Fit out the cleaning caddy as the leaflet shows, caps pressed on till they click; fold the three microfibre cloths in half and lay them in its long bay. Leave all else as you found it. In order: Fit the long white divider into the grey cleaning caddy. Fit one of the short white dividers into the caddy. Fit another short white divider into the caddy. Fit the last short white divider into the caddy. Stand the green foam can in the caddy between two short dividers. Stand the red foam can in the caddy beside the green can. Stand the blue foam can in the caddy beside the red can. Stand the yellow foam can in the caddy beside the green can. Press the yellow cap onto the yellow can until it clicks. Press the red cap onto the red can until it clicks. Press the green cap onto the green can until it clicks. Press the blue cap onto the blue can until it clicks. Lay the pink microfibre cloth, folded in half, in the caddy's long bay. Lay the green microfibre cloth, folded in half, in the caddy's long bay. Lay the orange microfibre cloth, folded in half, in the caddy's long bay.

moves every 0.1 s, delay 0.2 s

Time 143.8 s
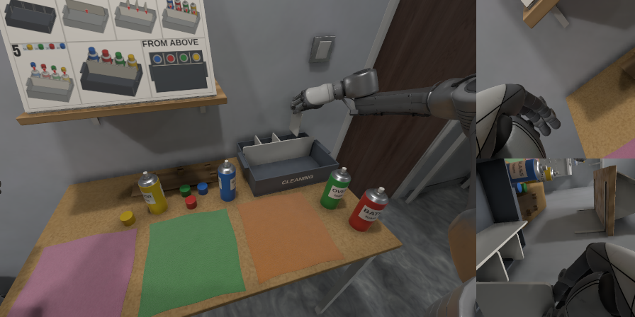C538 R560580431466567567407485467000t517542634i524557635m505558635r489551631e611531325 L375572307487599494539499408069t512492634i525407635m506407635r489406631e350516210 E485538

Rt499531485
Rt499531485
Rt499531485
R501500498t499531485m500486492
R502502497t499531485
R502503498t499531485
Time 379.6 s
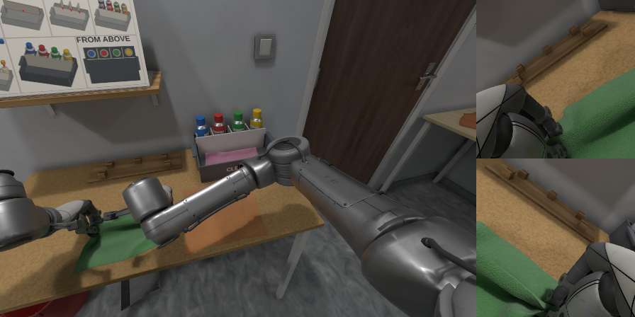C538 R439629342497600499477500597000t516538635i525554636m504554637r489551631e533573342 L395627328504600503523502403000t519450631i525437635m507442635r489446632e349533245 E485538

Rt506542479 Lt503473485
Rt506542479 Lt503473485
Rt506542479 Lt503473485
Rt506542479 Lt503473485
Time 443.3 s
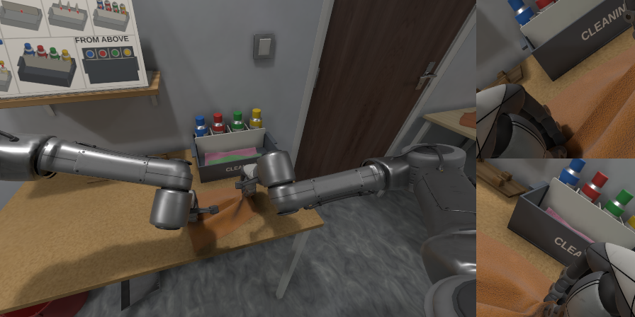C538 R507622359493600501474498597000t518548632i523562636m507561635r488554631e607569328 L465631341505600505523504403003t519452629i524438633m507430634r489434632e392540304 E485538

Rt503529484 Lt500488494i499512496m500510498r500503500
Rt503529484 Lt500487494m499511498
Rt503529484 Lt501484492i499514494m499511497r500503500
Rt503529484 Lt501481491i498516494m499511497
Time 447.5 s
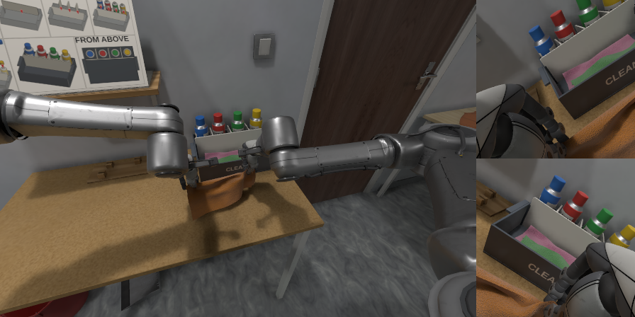C538 R509605370493600501474497597000t518548632i523563636m507561635r488554631e608557329 L465604355506600504526502404000t519448630i527438636m507440636r489447632e391525301 E485538

R501491505t503529484e501493500 L501488508t502476487
R501491505t503529484e499494501 L501488508t502476487
R501491505501500500500t503529484 L501487508501500500500t502476486
R501490504t503529484 L501487507t502476486
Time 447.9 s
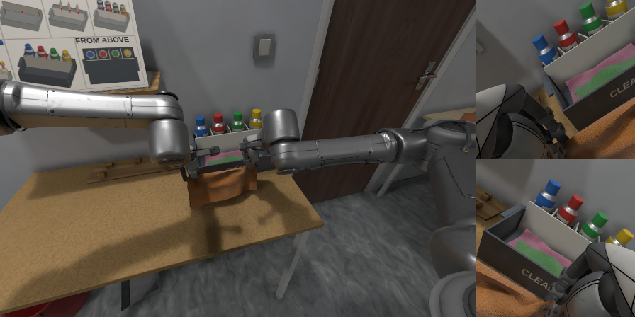C538 R510602372493600501474498597000t518548632i523562636m507561635r488554631e608554329 L466600358506600504526502404000t519448630i527438636m507440636r489447632e392522301 E485538

R501491504t503529484 L501489506t502476486
R500493503t503529484 L501491504t502476486
R500496502t503529484 L500493503t502476487
R500497501t503529484 L500496502t502476487
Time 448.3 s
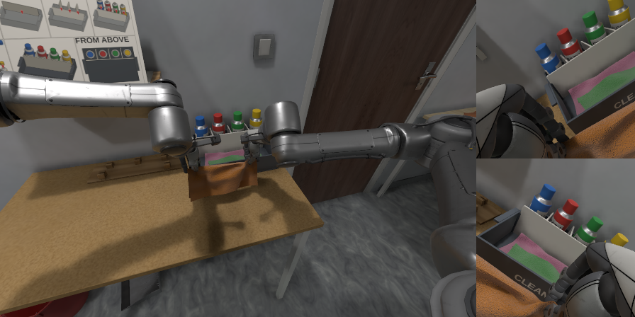C538 R510598374493600502474497596000t518548632i523562636m507561635r488554631e608552329 L467595362506600505526503404000t519448630i527438636m507440636r489447632e393521301 E485538

Rt503529484 Lt502476486
Rt503529484 Lt502476486i493524489
Rt503529484 Lt502476486
Rt503529484 Lt502476487
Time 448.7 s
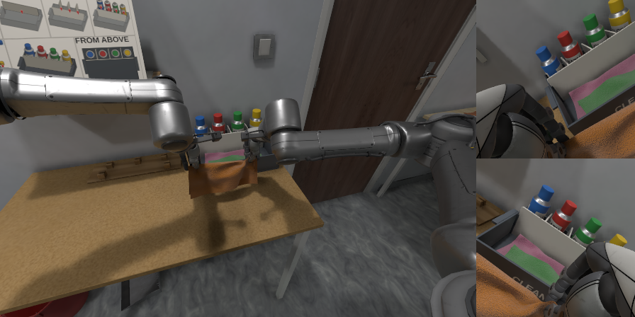C538 R510598375493600502474497596000t518548632i523562636m507561635r488554631e609552329 L467595362506600505526503404000t519448630i529439636m507440636r489447632e394520301 E485538

Rt503529484 Lt502475486i491522490
Rt503529484 Lt502475486
Rt503529484 Lt502475486
Rt503529484 Lt502475486
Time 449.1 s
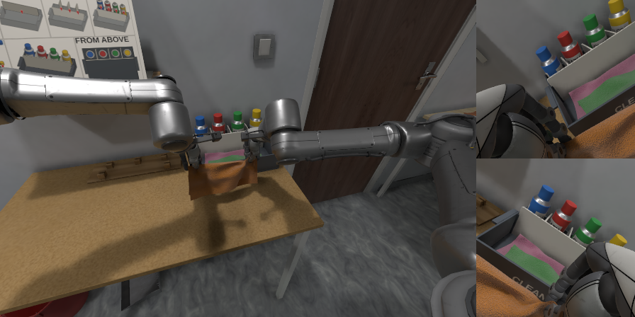C538 R510598375493600502474497596000t518548632i523562636m507561635r488554631e609552329 L467595362506600505526503404000t519448630i530441636m507440636r489447632e394520301 E485538

Rt503529484 Lt502475486
Rt503529484 Lt503475486
Rt503529484 Lt503475486
Rt503529484 Lt503475486
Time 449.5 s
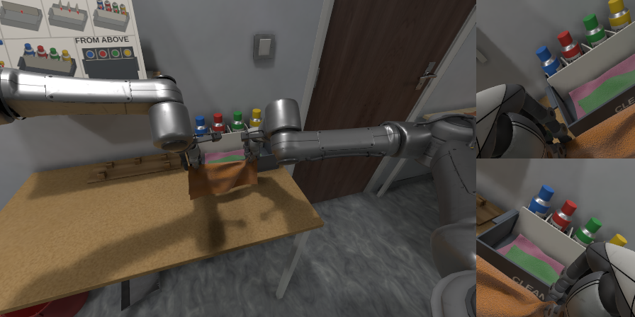C538 R510598375493600502474497596000t518548632i523562636m507561635r488554631e609552329 L467595362506600505526503404000t519448630i530441636m507440636r489447632e394520301 E485538

Rt503529484 Lt503475486
Rt503529484 Lt503475486
Rt503529484 Lt503475486
Rt503529484 Lt503475486
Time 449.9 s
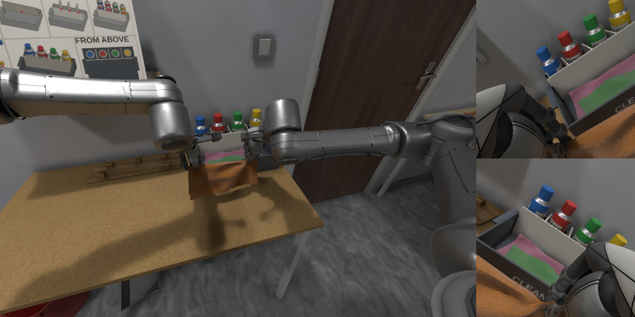C538 R510598375493600502474497596000t518548632i523562636m507561635r488554631e609552329 L467595362506600505526503404000t519448630i530441636m507440636r489447632e394520301 E485538

Rt503529484 Lt503475486
Rt503529484 Lt503475486
Rt503529484 Lt503475486
Rt503529484 Lt503475486
Rt503529484 Lt503475486
Rt503529484 Lt503475486
Rt503529484 Lt503475486
Rt503529484 L499498499t503475486
R501497500t503529484 L501497500t503475486
R503495502t503529484 L503495502t503475486
R505492504t503529484 L505492504501500500500t503475486
R507490506501500501500t503529484 L507490507t503475486
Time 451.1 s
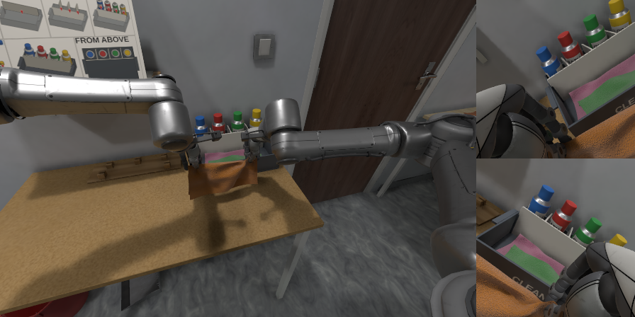C538 R511598375493600502474497596000t518548632i523562636m507561635r488554631e609552328 L467594363506600505526503404000t519448630i530441636m507440636r489447632e394520301 E485538

R508488508t503529484 L508488509t503475486
R509487509t503529484 L509487509501500501500t503475486
R509486509t503529484 L510486509t503475486
R510486509t503529484 L510486510t503475486
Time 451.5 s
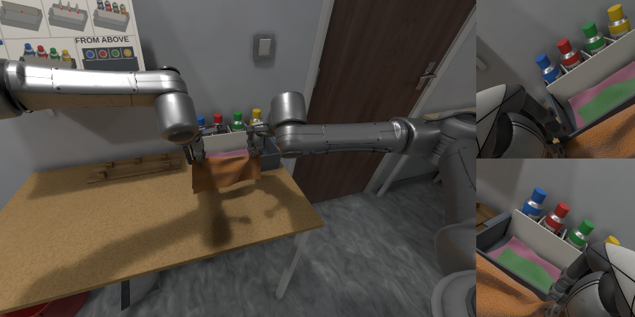C538 R514594379492600502474496596000t518548632i523563636m507561635r488554631e612549326 L471590366506600506526504404000t519448630i530441636m507440636r489447632e398518303 E485538

R510486509t503529484 L510487510501500500500t503475486
R509487510501500501500t503529484 L509488510502499500500t503475486
R509488511t503529484 L508489512t503475486
R508490512501501500500t503529484 L507491514t503475486
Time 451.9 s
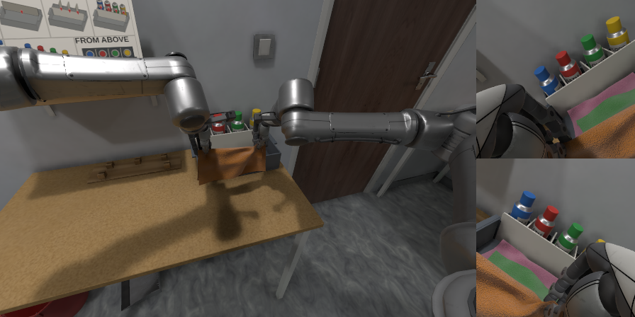C538 R519587384491600503474495596000t518548632i523563636m507561635r488554631e614545324 L476584372505600507527505404000t519448630i530441636m507440636r489447632e404516304 E485538

R507492515502500500500t503529484 L506493516502500500500t503475486
R506493516502500500500t503529484 L506495517t503475486
R506494516t503529484 L506495517502500500500t503475486
R506494516501500500500t503529484 L506495516t503475486
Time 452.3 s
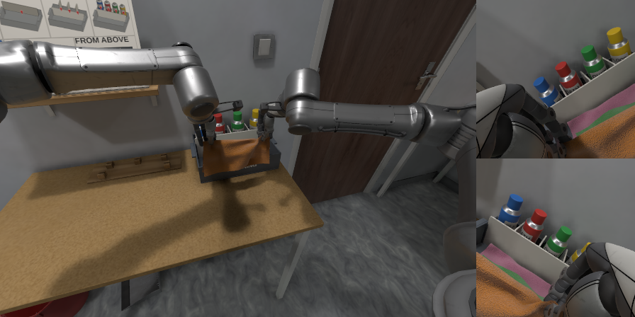C538 R523585390491600504474494596000t518548632i523563636m507561635r488554631e614544324 L479582378505600508527507404000t519448630i530441636m507440636r489447632e409517307 E485538

R506494516502500501500t503529484e498496501 L506494516502500500500t503475486
R505494515t503529484e497498502 L505495516t503475486
R503496515502500500500t503529484 L502497516502500500500t503475486
R500498516502500500500t503529484 L498499516502500500500t503475486
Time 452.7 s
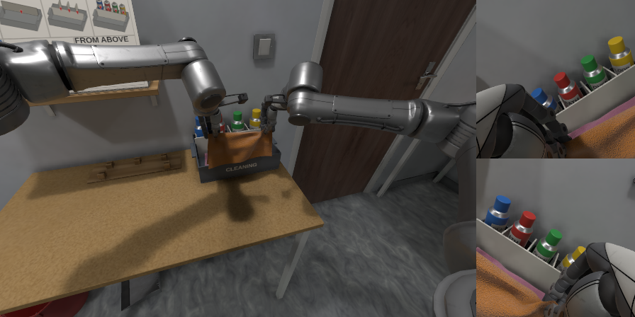C538 R525582397490599506474492596000t518548632i523563636m507561635r488554631e614543324 L482579386505599510527508404000t519448630i530441636m507440636r489447632e414518309 E485538

R497500517t503529484 L495501517502500501500t503475486
R495501517502501500500t503529484 L494501518502500500500t503475486
R495501517t503529484 L494502518502500500500t503475486
R495501517502500500500t503529484 L493502517502500500500t503475486
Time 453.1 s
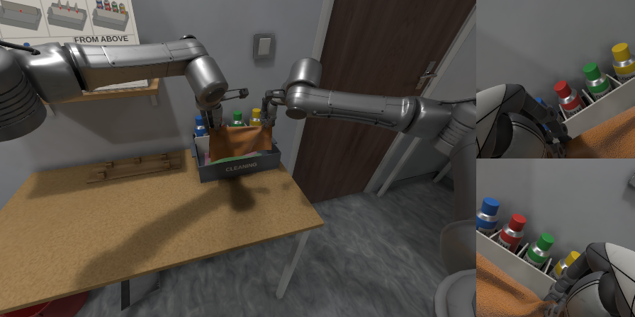C538 R525582405490599507475490596000t518548632i523563636m507561635r488554631e610544327 L481579394504599511527510404000t519448630i530441636m507440636r489447632e417520310 E485538

R495503514502500501500t503529484 L495504513502500500500t503475486
R496506511502500501500t503529484 L496507508502499500500t503475486m499513494
R497511505t503529484 L498512503t503475486
R499515499502500500500t503529484 L500516498502500500500t503475486
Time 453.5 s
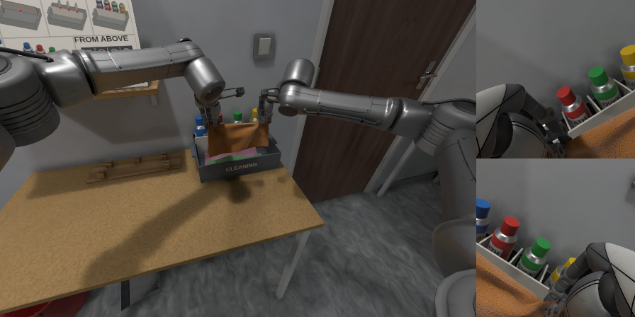C538 R523583413489599509475488596000t518548632i523563636m507561635r488554631e607547330 L479582401504599513527512404000t519448630i530441636m507440636r489447632e419523312 E485538

R500516496t503529484 L500519496t503474486r500501500
R500517496t503529484 L500519495501500501500t503474486
R500517495t503529484e501507499 L500518494t503474485
R501517494501500500500t503529484 L501517493501500500500t503474485m500513493
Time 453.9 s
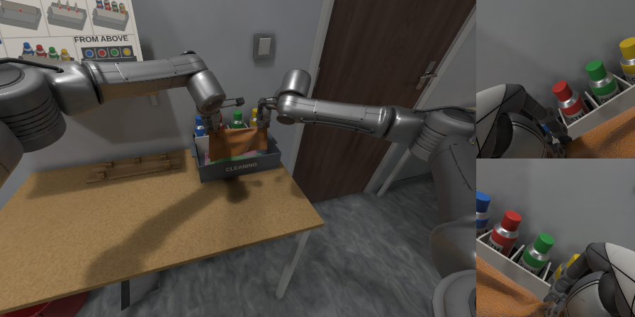C538 R523591413489599511475487596000t518548632i523563636m507561635r488554631e607551329 L479590401503599515527514405000t519448631i530441636m506441636r489448632e419527312 E485538

R501516492t503529484 L501517493t503474485
R501517491t503529484 L501517493t503474485
R501517494t503529484 L500518496t503474485
R500516498501500501500t503529484 L499517500501500500500t503474485
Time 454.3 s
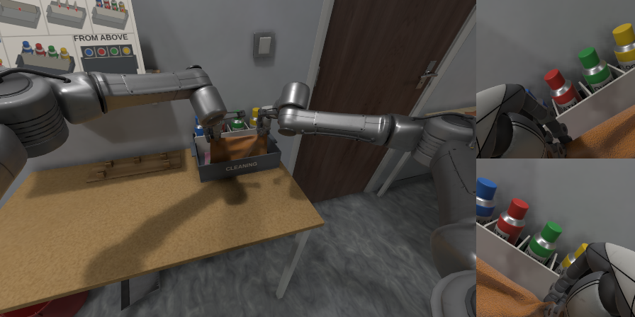C538 R524598411490599512475486596000t518548632i523563636m507561635r488554631e609554328 L480597399503599516527515405000t519448631i530441636m507441636r489448632e418530313 E485538

R498517502502500501500t503529484 L498516504502500500500t503474485
R497516505503500501500t503529484 L497515507503500501500t503474485
R497513507503501501500t503529484 L496512508503499501500t503474485
R497510507503501501500t503529484 L496509508503499501500t503474485
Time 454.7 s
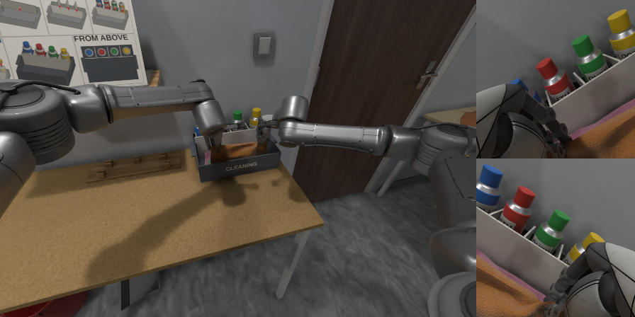C538 R523606412488598514475483595000t518548632i523563636m507561635r488553631e609560328 L479605401502598518527517405000t519448631i530441636m507441636r489448632e420534314 E485538

R498507505503500501500t503529484 L498507506503500501500t503474485
R498505503t503529484 L498505504t503474485
R498502501501500500500t503529484 L498503501t503474485
R499500500t503529484 L498500500501500500500t503474485
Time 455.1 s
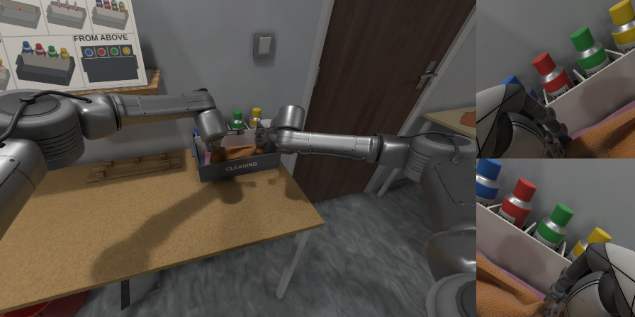C538 R523610414487598517476480595000t518548632i523563637m507561635r488553631e608564328 L479609404501598521527520406000t519448631i530441636m507441636r489448632e422537315 E485538

Rt503529484 L499499499t503474485
Rt503529484 Lt503474485
Rt503529484 Lt503474485
Rt503529484 Lt503474485
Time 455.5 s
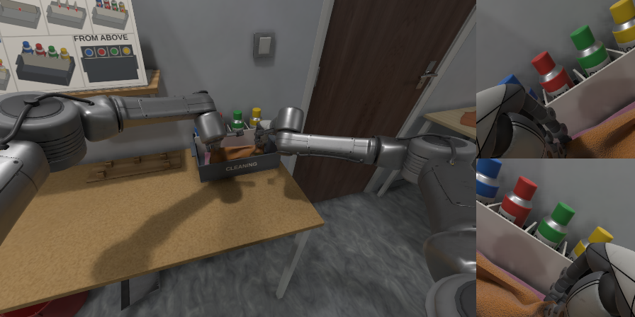C538 R523611415487598518476479595000t518548632i523563637m507561635r488553631e607564328 L478609405501597522527521406000t519448631i530441636m507441636r489448632e421537315 E485538

R499499500501500500500t503529484 L499499500t503474485
R498500502t503529484 L499501501501500500500t503474485
R498501503502500500500t503529484 L498502502502500500500t503474485
R498502504t503529484 L498503503502500500500t503474485
R497503505502500501500t503529484 L498504505502500501500t503474485
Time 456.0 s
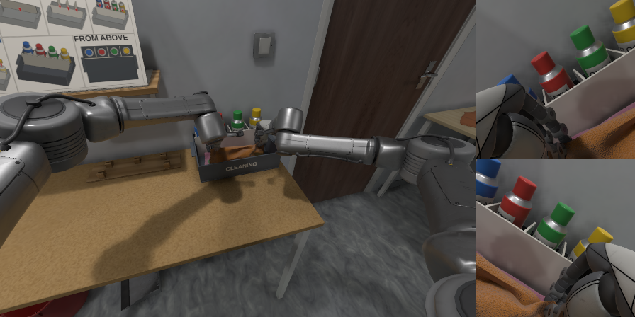C538 R522611416487597519476478595000t518548632i523563637m507561635r488553631e607565328 L478610406501597523527522406000t519448631i530441636m507441636r489448632e422538315 E485538

R497503507503500501500t503529484 L497504506503499501500t503474485
R497504507503501501500t503529484 L497504506503499501500t503474485
R497504507503501501500t503529484 L497505505503500501500t503474485
R497504507503500500500t503529484 L497505505503500500500t503474485
